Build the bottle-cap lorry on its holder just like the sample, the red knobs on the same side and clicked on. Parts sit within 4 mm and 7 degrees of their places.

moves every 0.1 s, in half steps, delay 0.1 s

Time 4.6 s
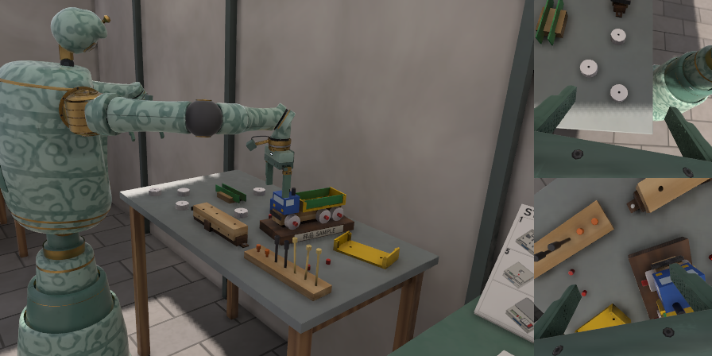C518 R512620575500600499460501592110e463556523 L381614703535577447417500444110e292565713

B508500504
B513501505
B517501507
B520501509
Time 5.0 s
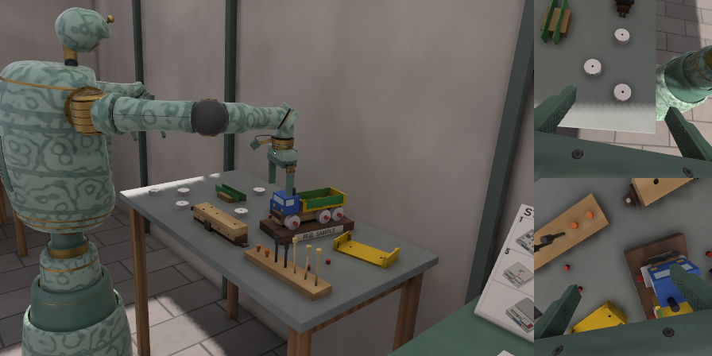C518 R515620579500600499459501591110e466556526 L382614706536577447418500443110e293565715

B522501510
B525502510
B527502511
B528502512
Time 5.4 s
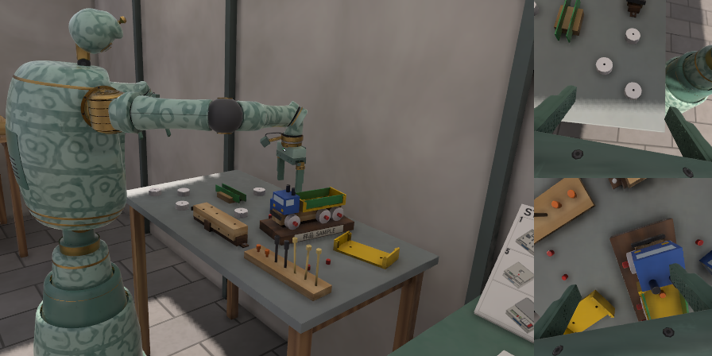C518 R523620590500600499457501590110e475556535 L386614713537577448419500441110e297565719

B528501512
B527501512
B526502511
B524502510
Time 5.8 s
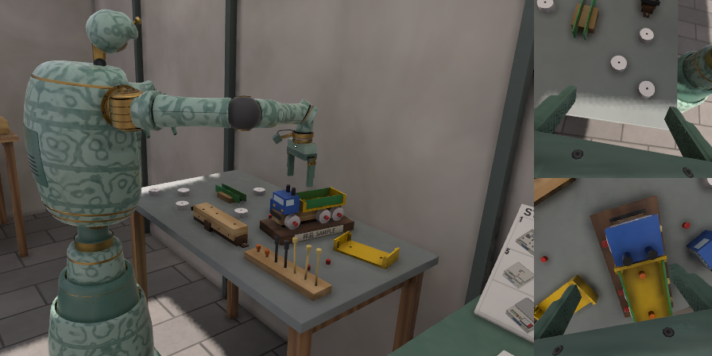C518 R532620603500600499453501588110e486556546 L391614721539577450421500438110e302565724

B522501509
B519501508
B515501506
B511501505
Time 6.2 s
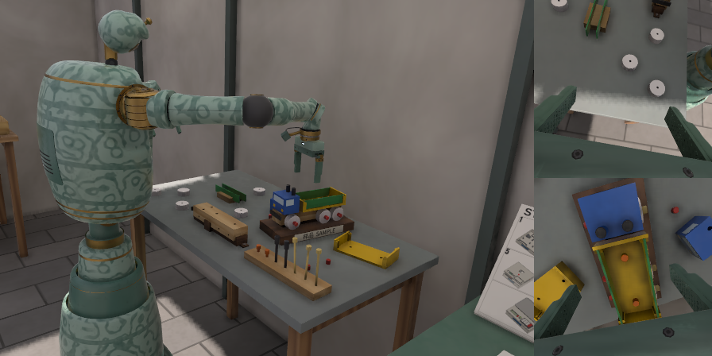C518 R538621613500600499451501587110e494556556 L395614728540577451423500436110e305565729

B506500503
R499500498
hold
hold
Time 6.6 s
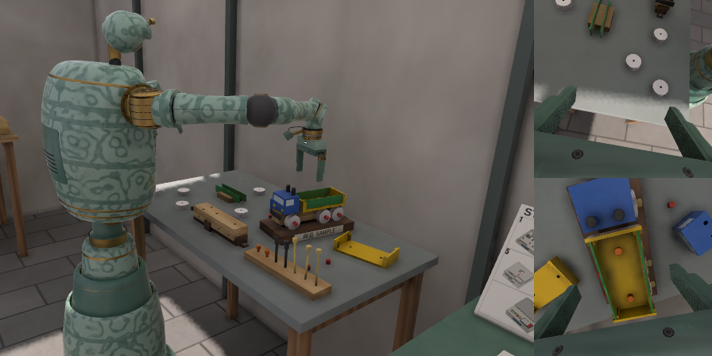C518 R540620616500600499451501587110e497556559 L395614729541577451423500436110e306565730

hold
R500514500
R499526498
R499538498
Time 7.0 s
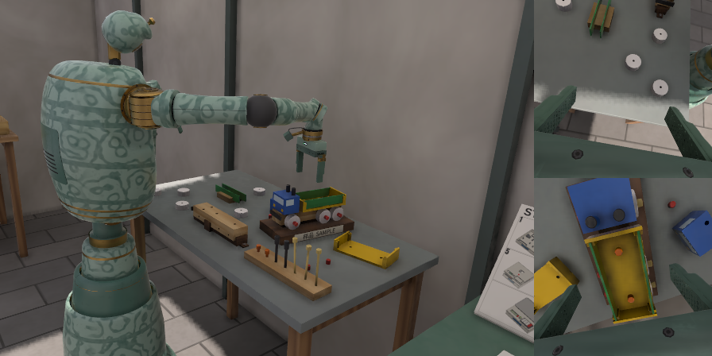C518 R540622616500600499451501587110e497556559 L395614729541577451423500436110e306565730

R500542500
R500538500
R500526500
R497514499
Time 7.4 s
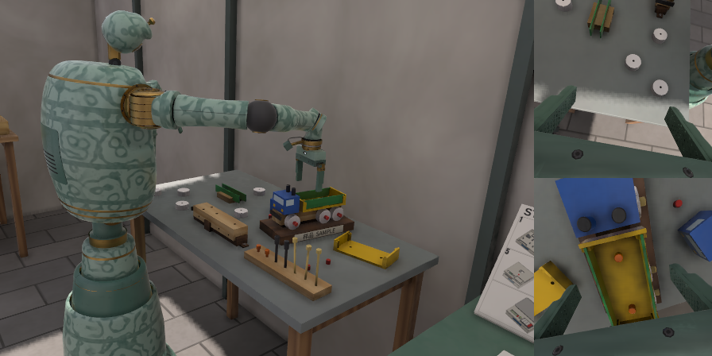C518 R540630615500600499451501587110e497560560 L395614729541577451423500436110e306565730

R498506501
hold
hold
R500520496
R501540493
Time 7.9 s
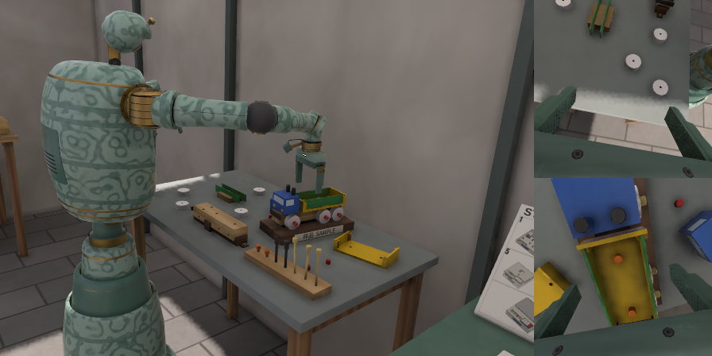C518 R540631616500600499451501587110e497561560 L395614729541577451423500436110e306565730

R501550493
R501546497
R499544498
R499542498
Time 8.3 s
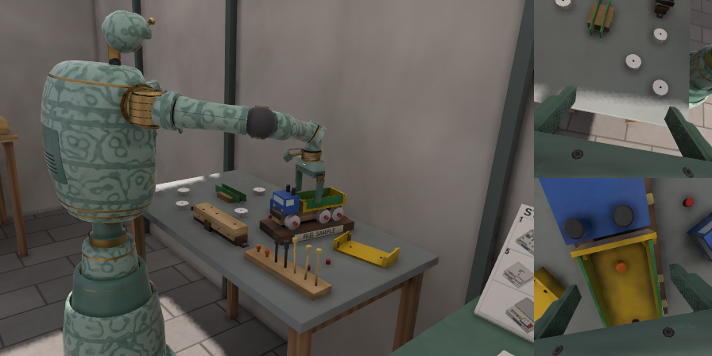C518 R540639615500600499451501587110e497565561 L395614729541577451423500436110e306565730

R499538498
R500534500
R500522500
hold
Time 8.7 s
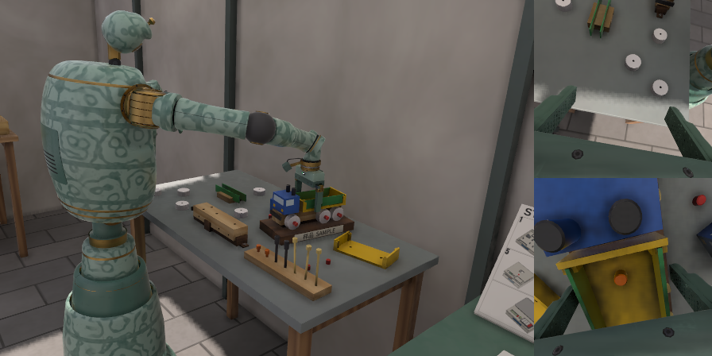C518 R540647614500600499450501587110e497569562 L395614729541577451423500436110e306565730

hold
R499500498500500500460
R499500498500500500460
R500500500500500500460
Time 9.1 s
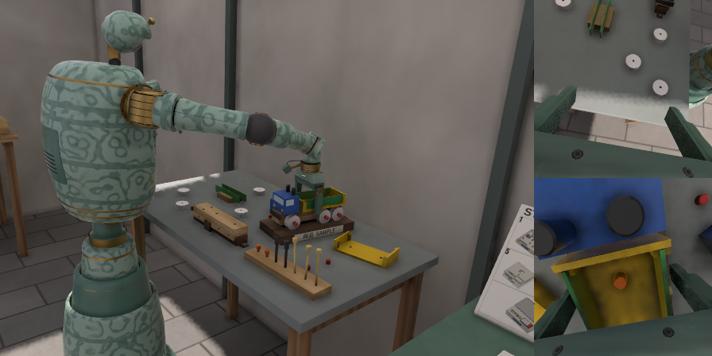C518 R540648614500600499450501587096e496570563 L395614729541577451423500436110e306565730

R500502500500500500490
R500502500500500500490
R500502500500500500490
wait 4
R501502497500496500500
R503502492500492500500
R506502486500484500500
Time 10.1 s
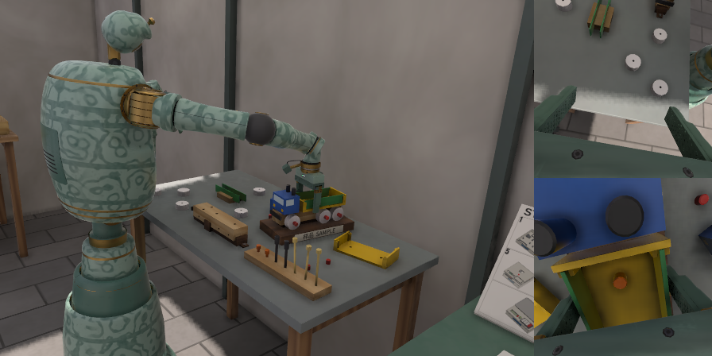C518 R540648614500600499450501587092e496570563 L395614729541577451423500436110e306565730

R511502481500478500500
R510502479500476500500
R511502481500476500500
R511502481500474500500
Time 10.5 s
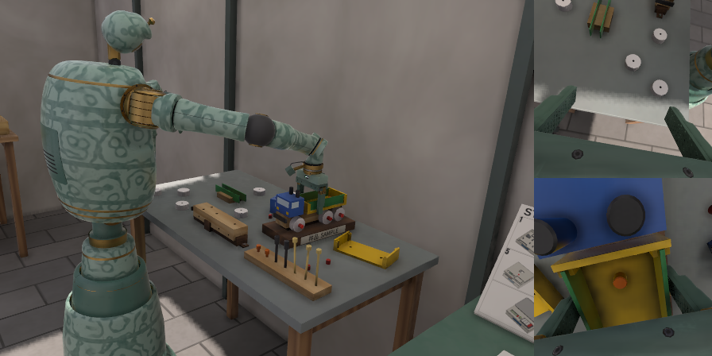C518 R542648611500600499439501579092e496570561 L395614729541577451423500436110e306565730

R510502479499474498500
R510502479499476498500
R510502479500476500500
R510500479500476500500
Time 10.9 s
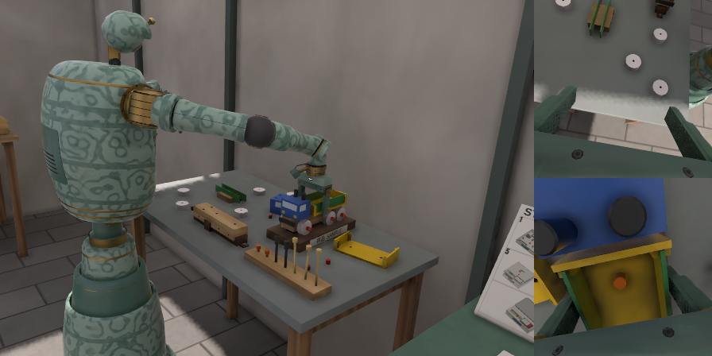C518 R544648607500600499427501569092e496571559 L395614729541577451423500436110e306565730

R510500479500474500500e499494494
R511500481499476498500
R509500482499478498500
R507500488499482498500
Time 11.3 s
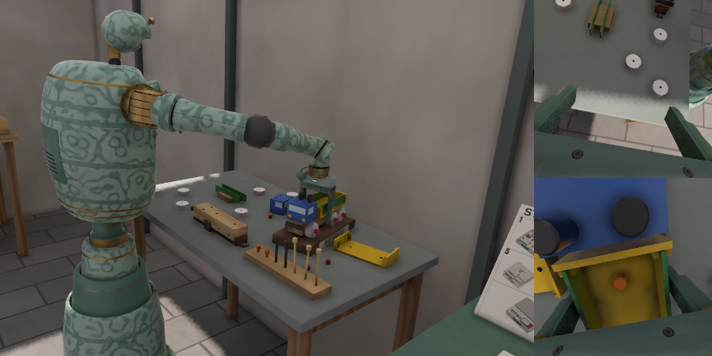C518 R546648603500600499418500557092e496570558 L395614729541577451423500436110e306565730

R505500491499488498500
hold
R501500497500494500516
hold
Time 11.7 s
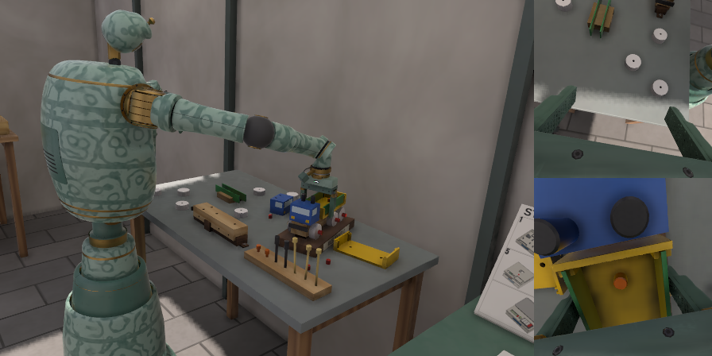C518 R547648602500600499414501552097e496571557 L395614729541577451423500436110e306565730

hold
hold
hold
hold
R499482498
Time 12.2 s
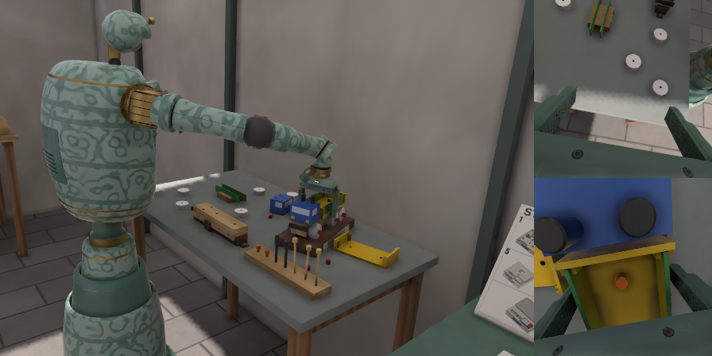C518 R547648602500600499413500550108e496571557 L395614729541577451423500436110e306565730

R500460500
R498430501
R498408501
R497400499
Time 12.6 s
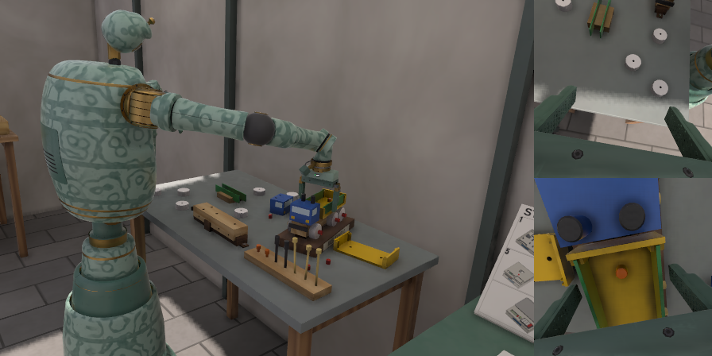C518 R547640602500600499413501550108e496567555 L395614729541577451423500436110e306565730

R497404499
R498426501500502500500
R500452500
R500478500
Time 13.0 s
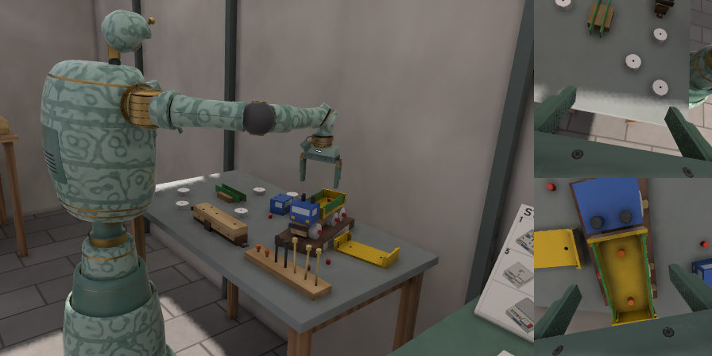C518 R547621602501600499414501551108e496559552 L395614729541577451423500436110e306565730

R500492500
hold
hold
B500500496
B500500485
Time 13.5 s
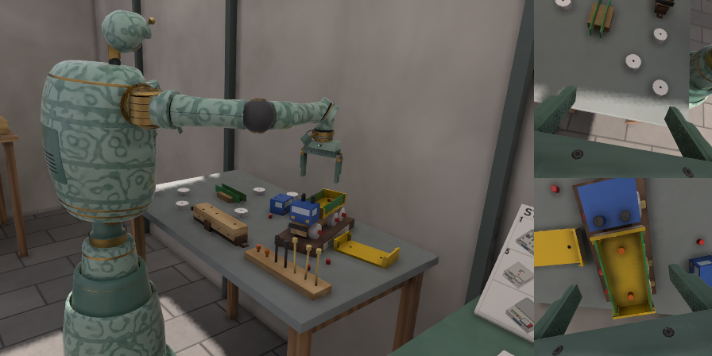C518 R547618602500600499414501551108e496558552 L395614729541577451423500436110e306565730

B500500470
B500500455
B499499442
B499499433
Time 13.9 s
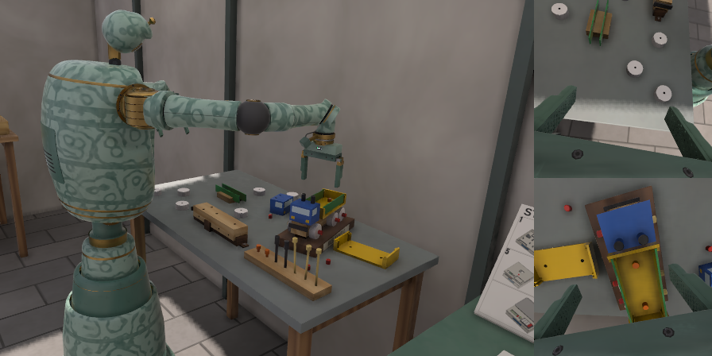C518 R546618588500600499418501558108e491558542 L405614727537577448419500442110e316565735

B499500428
B499500427
B499499430
B499499438
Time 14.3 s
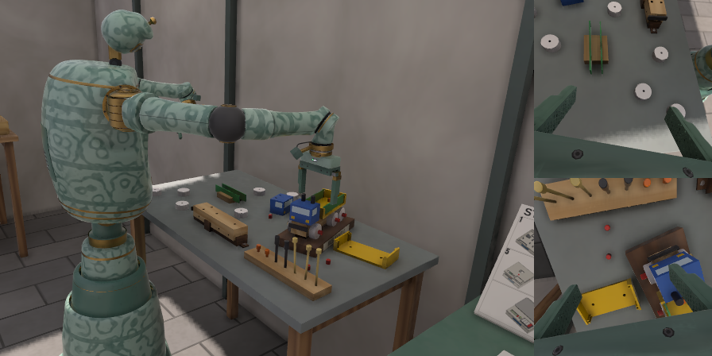C518 R539618553500600499431501573108e476558519 L428614717526577442409500459110e343565742

B499500450
B500500464
B500500480
hold
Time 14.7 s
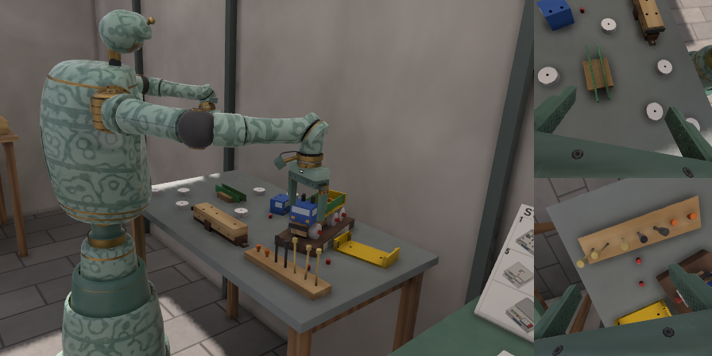C518 R529618527500600499443501582108e462558503 L444614706516577438404500474110e364565744

hold
hold
hold
R499502498502500499500
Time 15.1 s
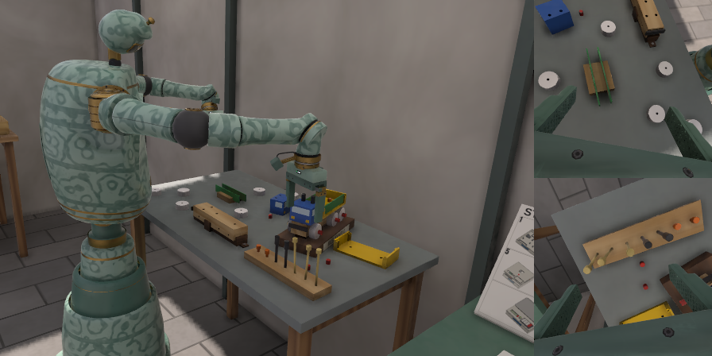C518 R528618526500600499444501583108e460558502 L445614705516577438403500475110e365565744

R496508497505502493500
R494516496511506486491
R492524493519510475500
R493528490523514466482
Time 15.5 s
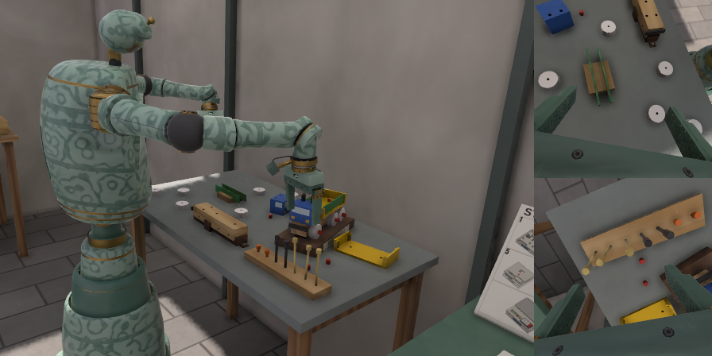C518 R527620525507600504446500584099e458559499 L445614705516577438403500475110e365565744

R491528487526518458500
R492526488528520453482
R491524487529520450500
R491524487529518450482
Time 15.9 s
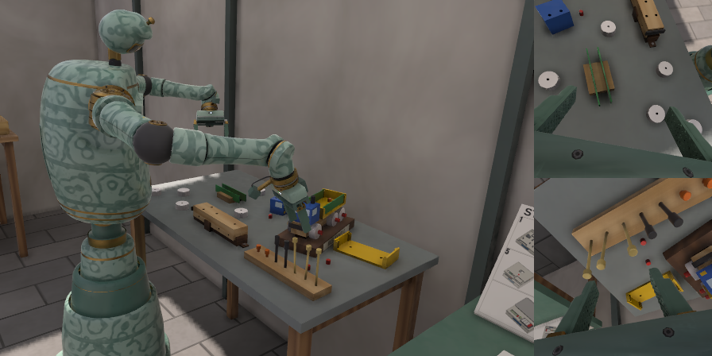C518 R526626523537591519457499590064e443563485 L445614705516577438403500475110e365565744

R493522486524518455500
R493520486519518457500
R495518489517514463482
R495516494513510471500
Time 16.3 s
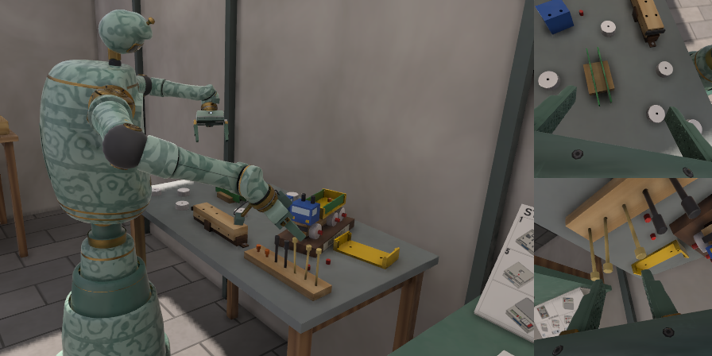C518 R525630520566571525468496595032e430564478 L445614705516577438403500475110e365565744

R495516494509508478500
R495514494506506481500
R495514494507506483500
R495514494507508483500
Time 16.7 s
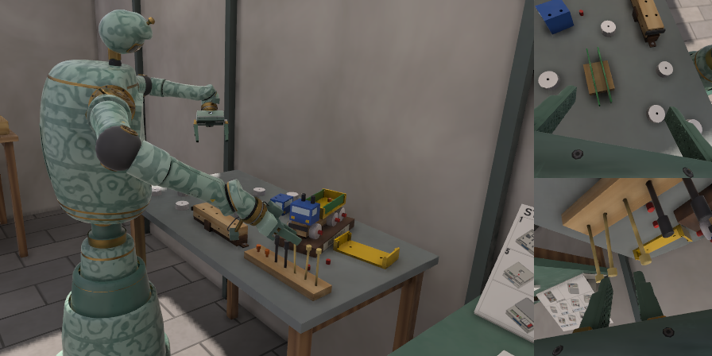C518 R524633519578558525472495596027e426565476 L445614705516577438403500475110e365565744

R496518493507508479495
R496526491507510474500
R494532492510512471500
R492532493509510473500
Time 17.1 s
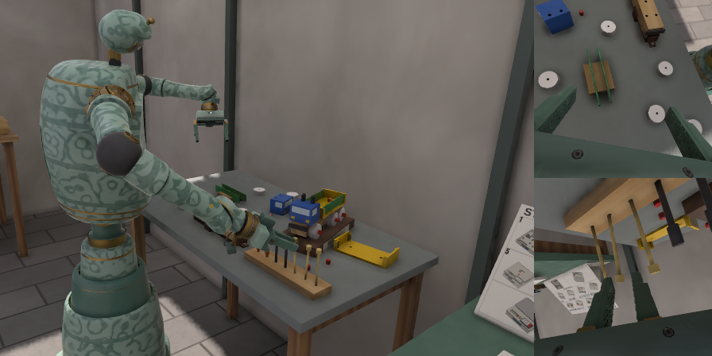C518 R523638517587543523477494597022e426568477 L445614705516577438403500475110e365565744

R491528495507508479500
R494518496505504487500
R497508499
hold
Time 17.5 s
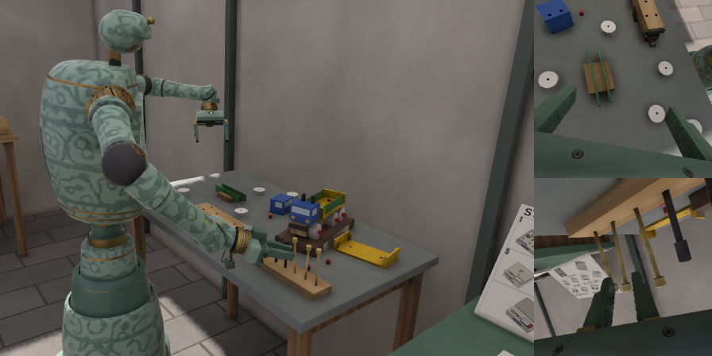C518 R521642516593530521480492598022e428574478 L445614705516577438403500475110e365565744

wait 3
R499502498
hold
hold
R511508504
R525516506
R536518509
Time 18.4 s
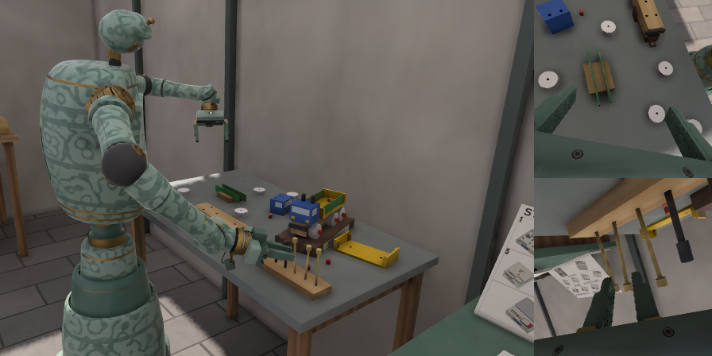C518 R522643516593530521480492598022e428574479 L445614705516577438403500475110e365565744

R535516507
R530510507
R527504505
R525502506
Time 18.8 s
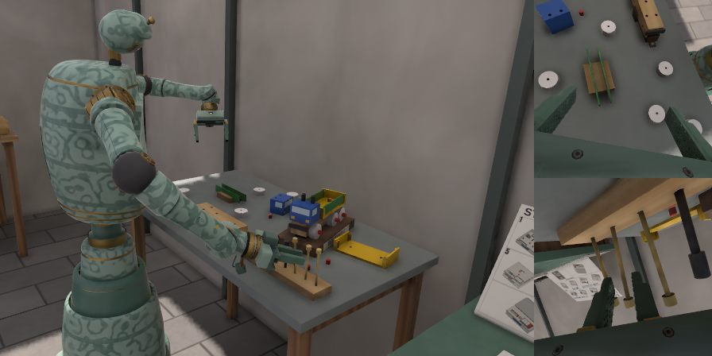C518 R529646518593530521480492598022e432580482 L445614705516577438403500475110e365565744

R520502504e516504510
R511502504
hold
R499502498
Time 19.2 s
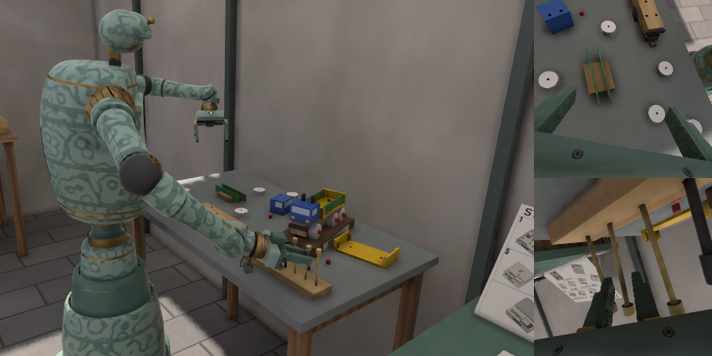C518 R534646519593530521480492598022e435581484 L445614705516577438403500475110e365565744

R499500498
R499500498500500500478
hold
hold
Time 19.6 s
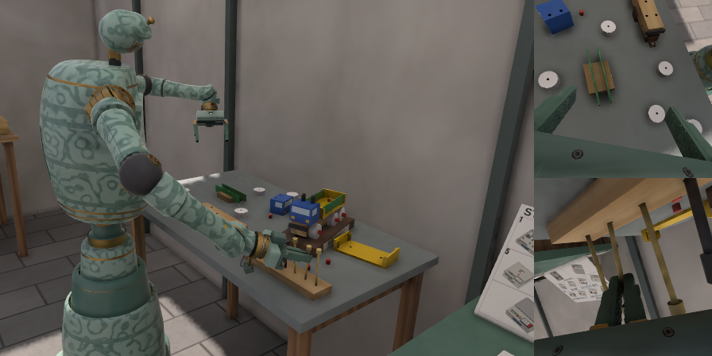C518 R534646519593531521480492598005e435581484 L445614705516577438403500475110e365565744

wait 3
R499486498
R498470496
R501452497
R499440498
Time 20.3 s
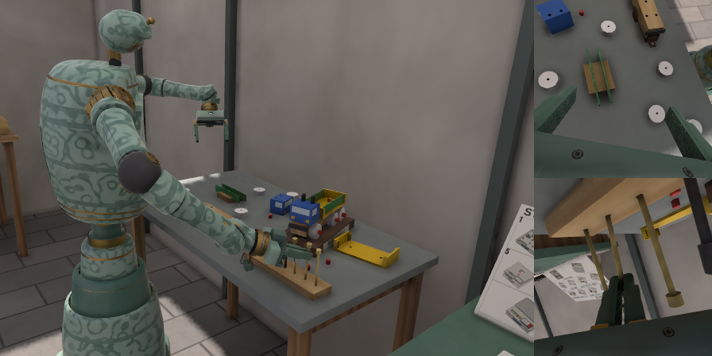C518 R533643518593531521481492598005e434579483 L445614705516577438403500475110e365565744

R500418500
R500398500
R500384500
R498380501
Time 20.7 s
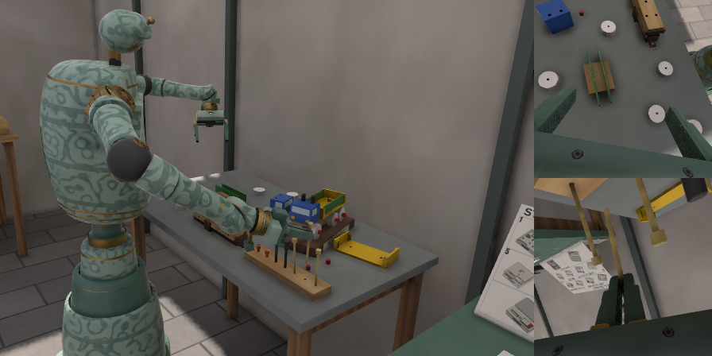C518 R534629518593531521481492598005e430570479 L445614705516577438403500475110e365565744

R501386502
R501400502
R500424500
R500450500
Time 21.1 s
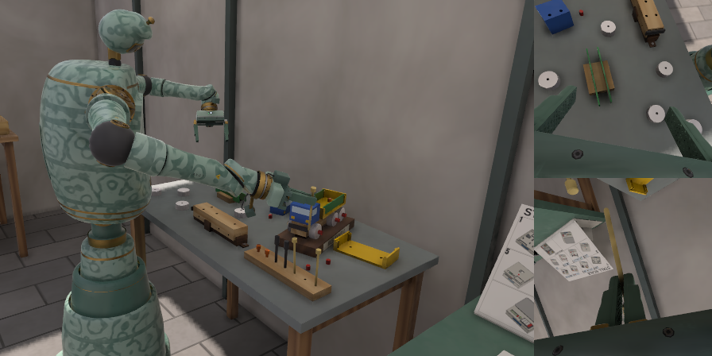C518 R534603518593531520481492598005e423561475 L445614705516577438403500475110e365565744

R500476500
R500494500
R500500500
hold
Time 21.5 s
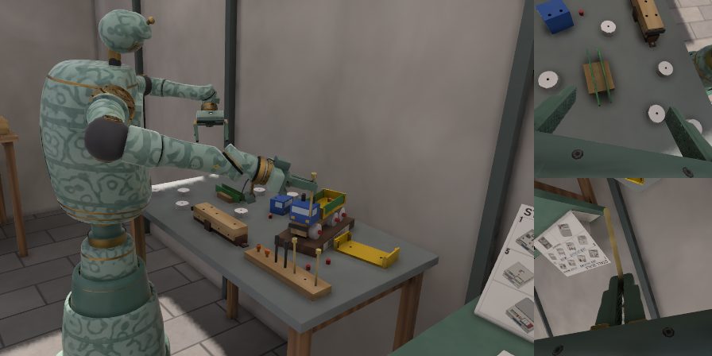C518 R534596518593531520481492598005e422559475 L445614705516577438403500475110e365565744

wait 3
R500500500
hold
Re500504500
hold
hold
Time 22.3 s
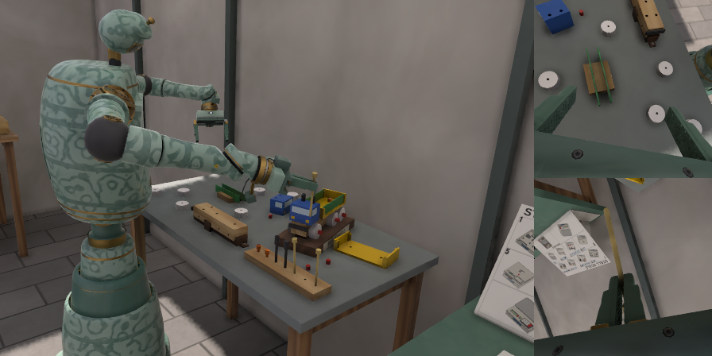C518 R534596518593531520481492598005e422560475 L445614705516577438403500475110e365565744

R499498498e500498500
Re500500500
Re500500500
Re500500500
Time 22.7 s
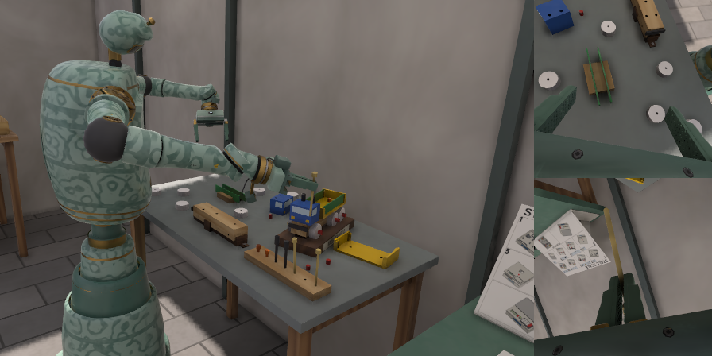C518 R534596518593531520481492598005e421560475 L445614705516577438403500475110e365566744

R499500498499500498500e500500500
Re500500500
R499500498e500500500
Re500500500
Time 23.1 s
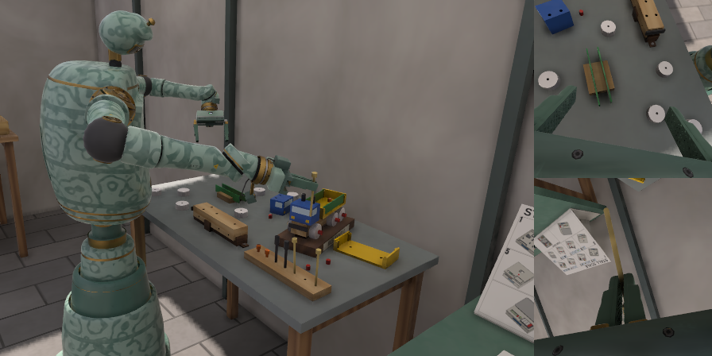C518 R534596518593530520481493598005e421560474 L445614705516577438403500475110e365566744

Re501500502
Re501500502
Re503500501
Re503500501
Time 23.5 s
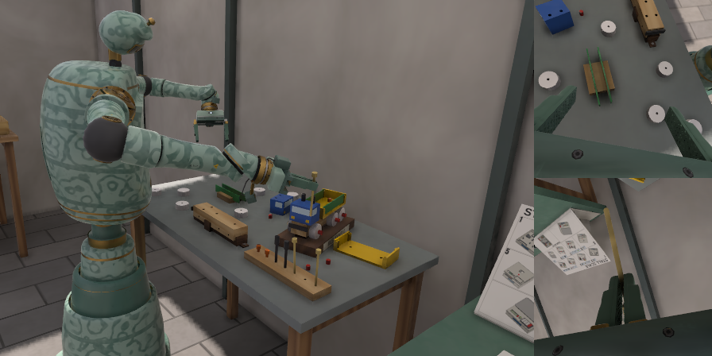C518 R534596518593530520481493598005e421560474 L445614705516577438403500475110e365566744

Re501500502
hold
hold
B500500502
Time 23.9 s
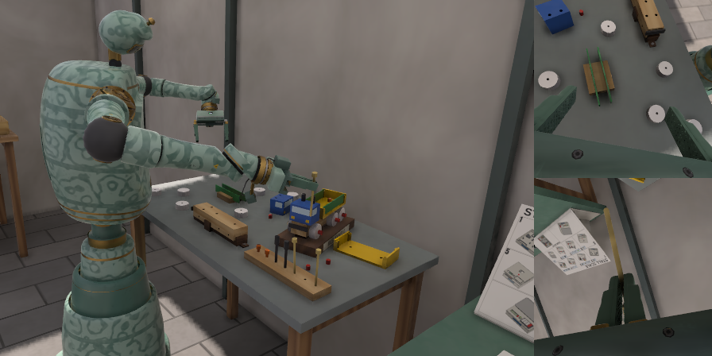C518 R534596518593530520481493598005e421560474 L445614705516577438403500475110e365566744

B498500511
B495499527
B491498543
B489497556
